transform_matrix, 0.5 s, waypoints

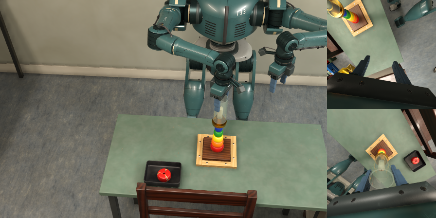R 506 -6 303, -1 0 -100, 89 -45 -1, 52. L 414 213 335, 0 0 -100, -78 62 0, 64. Base. Camera 1668 -62 1464, -69 -10 -72, -11 99 -3
right matrix: 0.446 0.895 -0.007 0.506 0.895 -0.446 0.002 -0.006 -0.001 -0.007 -1.000 0.303; gripper: 0.052
left matrix: -0.625 -0.781 0.004 0.414 -0.781 0.625 -0.001 0.213 -0.002 -0.004 -1.000 0.335; gripper: 0.064
base: 0.000 0.000 0.000

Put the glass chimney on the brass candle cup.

right matrix: 0.446 0.895 -0.007 0.506 0.895 -0.446 0.002 -0.007 -0.001 -0.007 -1.000 0.289; gripper: 0.049
left matrix: -0.627 -0.779 0.004 0.414 -0.779 0.627 0.001 0.213 -0.003 -0.003 -1.000 0.335
